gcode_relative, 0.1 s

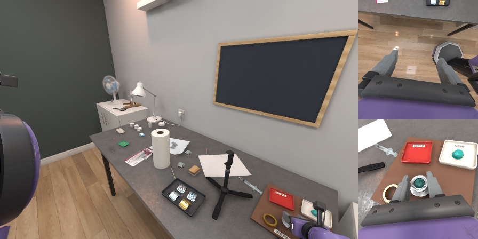R 608 -346 50, 81 -6 -58, -7 -100 0, 40. L 350 466 436, 32 -21 -92, -62 -78 -3, 94. Base. Camera 141 19 629, 91 19 -37, 21 -98 0

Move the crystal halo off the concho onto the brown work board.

T1 G91 G1 X-0.1 Y0.1 Z3.1 A0.0 B0.0 C0.0 S35.2
